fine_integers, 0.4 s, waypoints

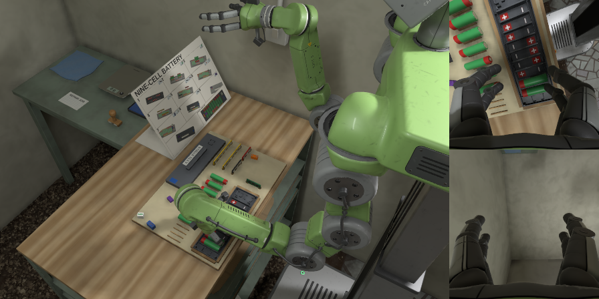R 612 -181 550, 98 0 -18, 0 100 0, 126, tips 18 -74 147, 18 74 147, -18 74 147, -18 -74 147. L 407 195 70, -1 -34 -94, -94 31 -10, 77, tips 18 47 147, 18 -46 146, -18 -46 146, -18 46 147. Base. Camera 51 703 1120, 35 -57 -75, -85 -52 0
61227,-18107,54980,-5,17491,-42,12610,1842,-7384,14667,1842,7366,14673,-1842,7366,14673,-1842,-7366,14673,40670,19544,6983,16839,-23717,4067,7685,1842,4658,14656,1842,-4627,14638,-1842,-4633,14630,-1842,4604,14666,0,0,0

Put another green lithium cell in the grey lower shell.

61222,-18108,54988,-6,17491,-39,12610,1842,-7381,14669,1842,7362,14675,-1842,7362,14675,-1842,-7362,14675,43289,19183,7313,7893,-29870,2053,7762,1842,4680,14656,1842,-4690,14635,-1842,-4594,14638,-1842,4601,14662,10,-11,-1
